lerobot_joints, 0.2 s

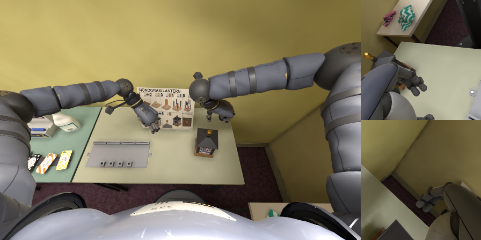R joints 95 22 -114 108 77 -103 164, 463 -147 264, 0 0 -100, 21 -98 0, 57, tips 13 11 124, 24 82 125, 6 83 126, -10 41 62, -22 40 56. L joints 74 44 -101 87 119 -65 -94, 452 166 176, 0 -1 -100, 56 83 0, 39, tips 15 -20 124, 24 -74 126, 6 -74 125, -10 -40 66, -21 -39 59. Torso joints 788. Base. Camera 120 4 758, 55 2 -83, 4 -100 0
{"right_j1.pos": 94.7, "right_j2.pos": 22.1, "right_j3.pos": -113.9, "right_j4.pos": 107.6, "right_j5.pos": 77.2, "right_j6.pos": -103.2, "right_j7.pos": 164.0, "right_grip.pos": 59, "right_thumb_x.pos": 13.4, "right_thumb_y.pos": 10.7, "right_thumb_z.pos": 124.1, "right_index_x.pos": 23.9, "right_index_y.pos": 82.3, "right_index_z.pos": 125.3, "right_middle_x.pos": 6.4, "right_middle_y.pos": 82.9, "right_middle_z.pos": 125.6, "right_ring_x.pos": -10.0, "right_ring_y.pos": 40.9, "right_ring_z.pos": 61.7, "right_little_x.pos": -21.6, "right_little_y.pos": 39.6, "right_little_z.pos": 55.9, "left_j1.pos": 74.5, "left_j2.pos": 43.9, "left_j3.pos": -100.7, "left_j4.pos": 87.5, "left_j5.pos": 119.4, "left_j6.pos": -65.0, "left_j7.pos": -94.0, "left_grip.pos": 41, "left_thumb_x.pos": 14.6, "left_thumb_y.pos": -19.6, "left_thumb_z.pos": 124.0, "left_index_x.pos": 23.7, "left_index_y.pos": -74.0, "left_index_z.pos": 125.6, "left_middle_x.pos": 6.0, "left_middle_y.pos": -73.8, "left_middle_z.pos": 124.8, "left_ring_x.pos": -9.7, "left_ring_y.pos": -39.9, "left_ring_z.pos": 66.1, "left_little_x.pos": -21.3, "left_little_y.pos": -38.9, "left_little_z.pos": 59.3, "t1.pos": 787.8, "forward.pos": 0.0, "left.pos": 0.0, "turn_left.pos": 0.0}

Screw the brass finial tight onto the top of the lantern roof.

{"right_j1.pos": 97.0, "right_j2.pos": 23.7, "right_j3.pos": -114.3, "right_j4.pos": 105.3, "right_j5.pos": 77.5, "right_j6.pos": -102.4, "right_j7.pos": 159.3, "right_grip.pos": 62, "right_thumb_x.pos": 14.4, "right_thumb_y.pos": 9.4, "right_thumb_z.pos": 124.1, "right_index_x.pos": 23.9, "right_index_y.pos": 83.5, "right_index_z.pos": 125.2, "right_middle_x.pos": 6.4, "right_middle_y.pos": 84.1, "right_middle_z.pos": 125.5, "right_ring_x.pos": -10.1, "right_ring_y.pos": 40.8, "right_ring_z.pos": 63.1, "right_little_x.pos": -21.7, "right_little_y.pos": 39.8, "right_little_z.pos": 58.1, "left_j1.pos": 74.7, "left_j2.pos": 44.1, "left_j3.pos": -100.6, "left_j4.pos": 87.8, "left_j5.pos": 119.5, "left_j6.pos": -65.2, "left_j7.pos": -93.9, "left_grip.pos": 41, "left_thumb_x.pos": 14.7, "left_thumb_y.pos": -19.7, "left_thumb_z.pos": 124.0, "left_index_x.pos": 23.6, "left_index_y.pos": -73.8, "left_index_z.pos": 125.6, "left_middle_x.pos": 6.0, "left_middle_y.pos": -73.9, "left_middle_z.pos": 124.8, "left_ring_x.pos": -9.7, "left_ring_y.pos": -39.9, "left_ring_z.pos": 66.1, "left_little_x.pos": -21.1, "left_little_y.pos": -38.9, "left_little_z.pos": 59.4, "t1.pos": 785.2, "forward.pos": 0.0, "left.pos": 0.0, "turn_left.pos": 0.0}
